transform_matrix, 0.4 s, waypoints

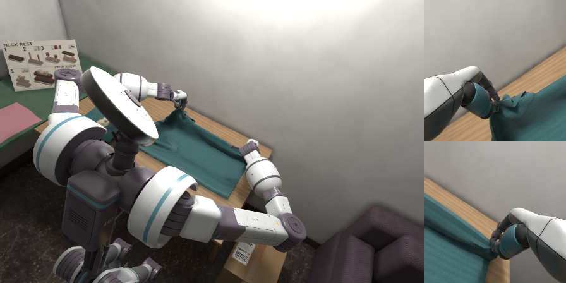R 804 -256 865, 19 1 -98, 98 1 19, 0, tips 22 56 150, 31 67 154, 6 66 153. L 823 240 940, 18 -1 -98, -98 6 -18, 0, tips 22 -51 151, 29 -70 154, 5 -67 153. Base. Camera -288 -416 2027, 65 24 -72, 48 -86 15
right matrix: -0.015 0.982 0.190 0.804 1.000 0.014 0.008 -0.256 0.005 0.190 -0.982 0.865; gripper: 0.000; thumb: 0.022 0.056 0.150; index: 0.031 0.067 0.154; middle: 0.006 0.066 0.153
left matrix: -0.060 -0.983 0.176 0.823 -0.998 0.059 -0.012 0.240 0.001 -0.177 -0.984 0.940; gripper: 0.000; thumb: 0.022 -0.051 0.151; index: 0.029 -0.070 0.154; middle: 0.005 -0.067 0.153
base: 0.000 0.000 0.000

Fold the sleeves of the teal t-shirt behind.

right matrix: -0.016 0.974 0.224 0.794 1.000 0.015 0.006 -0.256 0.003 0.224 -0.974 0.860; thumb: 0.024 0.074 0.142; index: 0.029 0.053 0.147; middle: 0.006 0.060 0.150
left matrix: -0.125 -0.969 0.211 0.803 -0.992 0.122 -0.026 0.239 -0.001 -0.213 -0.977 0.923; thumb: 0.024 -0.073 0.142; index: 0.029 -0.053 0.147; middle: 0.006 -0.061 0.150
